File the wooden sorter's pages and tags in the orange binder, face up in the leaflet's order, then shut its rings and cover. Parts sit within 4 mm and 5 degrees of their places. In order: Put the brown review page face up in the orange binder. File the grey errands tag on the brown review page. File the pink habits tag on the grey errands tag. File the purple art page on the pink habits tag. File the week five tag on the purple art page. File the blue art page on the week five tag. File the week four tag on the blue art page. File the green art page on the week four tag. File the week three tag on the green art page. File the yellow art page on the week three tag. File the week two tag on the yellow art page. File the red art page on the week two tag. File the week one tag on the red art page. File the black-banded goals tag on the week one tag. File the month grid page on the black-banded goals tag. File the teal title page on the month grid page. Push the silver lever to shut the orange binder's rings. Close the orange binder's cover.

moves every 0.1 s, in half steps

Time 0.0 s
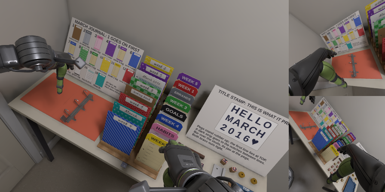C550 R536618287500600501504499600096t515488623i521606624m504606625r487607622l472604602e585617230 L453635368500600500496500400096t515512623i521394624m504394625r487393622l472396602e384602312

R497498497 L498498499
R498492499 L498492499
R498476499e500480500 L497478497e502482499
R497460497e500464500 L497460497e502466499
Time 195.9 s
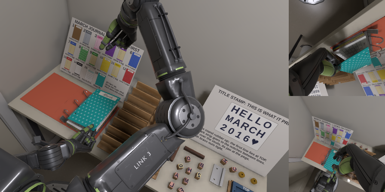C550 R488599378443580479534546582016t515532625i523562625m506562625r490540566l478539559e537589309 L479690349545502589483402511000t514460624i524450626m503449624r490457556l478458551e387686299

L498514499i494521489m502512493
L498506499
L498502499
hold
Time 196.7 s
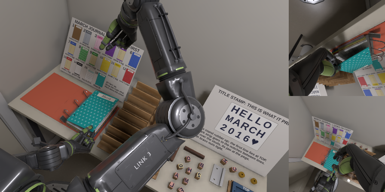C550 R488599378443580479534546582016t515532625i523562625m506562625r490540566l478539559e537589309 L477693350545501589481402511000t514460624i523450626m504448624r490457556l478458551e384686299

L488510503502500493500
R498498499 L492510502
L496510501501500498500
L496504499498500494500
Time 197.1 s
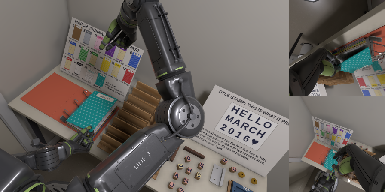C550 R488599378443580479534546582016t515532625i523562625m506562625r490540566l478539559e537589309 L476696351545499589477403510000t514460624i523450626m504448624r490457556l478458551e381686299

L496500499495500489500
L498498501493500483500t506464480i494522489m501512494
L498498501493500483500
L498498501495500491500
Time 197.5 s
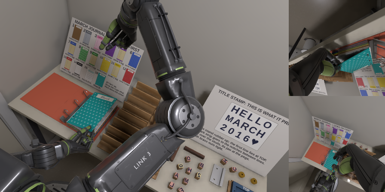C550 R488599378443580479534546582016t515532625i523562625m506562625r490540566l478539559e537589309 L476696351545499589468406515000t514460624i523450626m501448624r490457556l478458551e378686299

Lm504513493
hold
L498498499
hold
Rt500495501i500506502m499497498
Rt499482502i498521503m499486486
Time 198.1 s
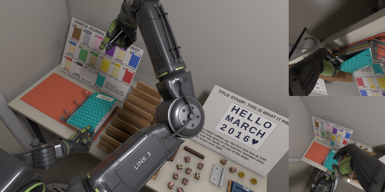C550 R488599378443580479534546582016t515532625i523562625m506562625r490540566l478539559e537589309 L476696351545499589467407515000t513460624i523450626m502448624r490457556l478458551e378686299

Rt500467501i497533501m499480467
Rt500463498i493535497m500485456
Rt501472496i495524495m501496466 L498498499499500498500i494522488m503514492
Ri495512496m501501482
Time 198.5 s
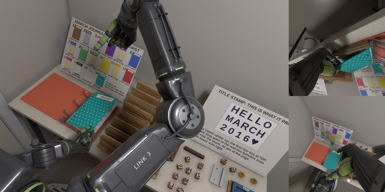C550 R488599378443580479534546582064t515493625i518602625m506542580r490540566l478539559e537589309 L476696351545499589467407516000t514460624i523450626m503448624r490457556l478458551e377686299

hold
Rm500500498 Lt505464480m499511494
hold
R494502500499500498500t500508501i500485502 Lt503475489i496515493m499507497
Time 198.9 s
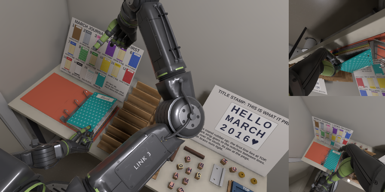C550 R488599378443580479534546582072t515488623i515606623m506543575r490540566l478539559e537589309 L476696351545499589467407516000t514460624i524450625m505448624r490457556l478458551e377686299

R485518500501496496500t500511501i500481502 L499496498499500496500t501494498i499504499m501503499
R475538501504490493500t500515501i500483501 L498496499497500490500t501502500i501499500m502499500
R464560504505486490500t500513500i500487500e500524506 L496498495494500487500t501504500i503497500m501497499
R456574507507484488500t500513500i500487500e495526512 L491496484494500487500t501506500i501492500m501493500r500500501l500500501e480498497
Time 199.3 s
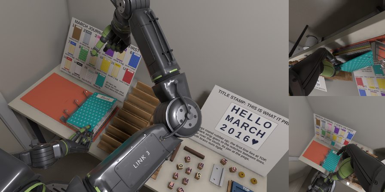C550 R483608379449583477531542585047t515503624i515585625m506544575r490540566l478539559e537592311 L475695350545499589461410518000t514464625i523450625m506446625r490457556l478458551e376686298

R454578507509484487500t500513500i500487500 L481490464495500489500t501518499i501473499m501481500r500502504l500502504
R454580505508484485500t500513500i500488500 L468482455496498495500t501520500i500475499m501476500r500501503l501503504
R454578505506482486500t500511500i500488500 L453462474499494504500t500514500i500484499m500484500r500502506l500501503
R454578505507482488500t500509500i500496500 L438454503499488511500t500505500i500495500m499495500r500501505l500500502
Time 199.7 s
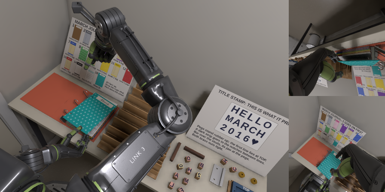C550 R475623381460589476525535590026t515516624i515572625m506543574r490540566l478539559e534599314 L470693344544500590458412521039t515480624i523427625m507426625r490458559l478460554e370685293

R454578507509484487500t500509500i500495500 L427464534499480517500m499501501r500500504l500500502
R454580507509484487500t500499500 L419478551499476519500t500499500r500500502
R454578507507484488500t501509498i502486497m500500498r500500499l501500499e475526520 L417488558500474521500r500500502l500500502e491500511
R454578505506482486500t500504500i500498500m500501500r500500501l501500500e471524521 L417492558500474521500e490502517
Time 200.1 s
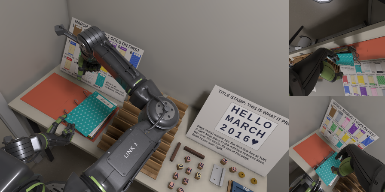C550 R465644383474594476515528595015t515524624i516563625m506543574r490540566l479539559e529606319 L452686354528506596468407515042t515482624i524425625m506424626r490459564l478460557e367684294

R453578503508482485500t500504500i499501500m500500501e469528522 L417494559500474521500r500500502l500500502e493500519
R455578503509484487500t500499501i499503501m500500501r500500501l500500501e466532520 L417496559498474521500l501501502e495500520
R456580505509484487500t499500500i499502500e464534519 L417496559497474520500e497500524
R456580507509484487500t500501500e460534520 L420498561497474520500e495500526
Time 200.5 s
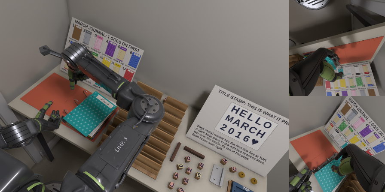C550 R456662385487597479505522597011t515527624i516563625m506544575r490540566l479539560e521613324 L433685367508510599480403511042t515482624i524425625m506424626r490459566l479461559e365684298

R456578505507484488500 L425508565499476519500e496500530
R459580503507484488500t500501500 L430518568499476519500e496500535
R467584501505488490500 L435528571499478519500e496498537
R477580500505492494500 L444532566499480517500e499498534
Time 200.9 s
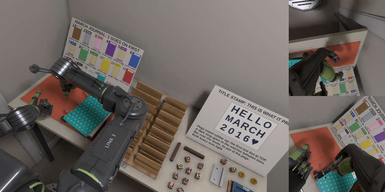C550 R448681387499598482496518598010t515529624i515564625m506544575r490540566l479539560e512621327 L417689383489510599493401509042t515482624i524425625m506424626r490459566l479461559e363684305

R489564499503496497500 L460526549498484513500e502498527
R499544496 L477514530498490509500
R501520496 L491504511
L498500501
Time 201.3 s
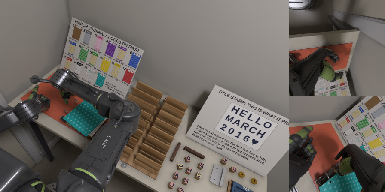C550 R447691388501598483495517598010t515529624i515564625m506544575r490540566l479539560e509626327 L410694391480510598499400510042t515482624i524425625m506424626r490459566l479461559e364683309

hold
hold
hold
hold
R503496497 L505498496
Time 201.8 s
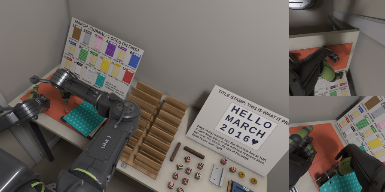C550 R446691388500599483495517598010t515529624i515564625m506544575r490540566l479539560e509626327 L410694391481510598499400510042t515482624i524425625m506424626r490459566l479461559e364683309

hold
hold
hold
R504496486503492503500t500492500i500509500
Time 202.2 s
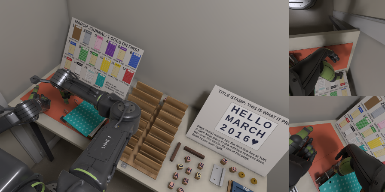C550 R447691387500599483494517598010t515529624i515564625m506544575r490540566l479539560e509626327 L411694391481510598499400510042t515482624i524425625m506424626r490459566l479461559e364684309

R507494475504482507500t500480500i500521500
R511492466507476510500
R509492460508472514500
R510492455508470514500
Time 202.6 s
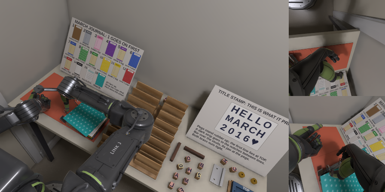C550 R448690380495599488474510596039t515510624i515584625m506544574r490540566l479539560e519627322 L411694391481510598499400510042t515482624i524425625m506424626r490459566l479461559e364684309

R509492454508470514500t500499500
R510490455508468514500
R510492455508468514500
R510492455508470514500
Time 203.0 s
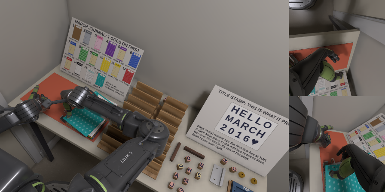C550 R450689371487599493452500587040t515509624i515585625m506544574r490540566l479539560e530628314 L411694391481510598499400510042t515482624i524425625m506424626r490459566l479461559e364684309

R510494455506470515500e540492467
R511498457506468515500e535488471
R509506460506470513500e530494473
R505520474505482509500e514506483
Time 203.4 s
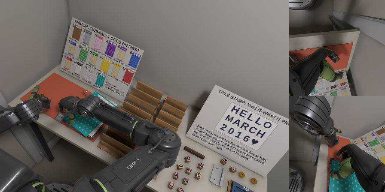C550 R451689363480598495435491576040t515509624i515585625m506544574r490540566l479539560e538627307 L411694391481510598499400510042t515482624i524425625m506424626r490459566l479461559e364684309

R500530487
R499520496
R499506498
hold
hold
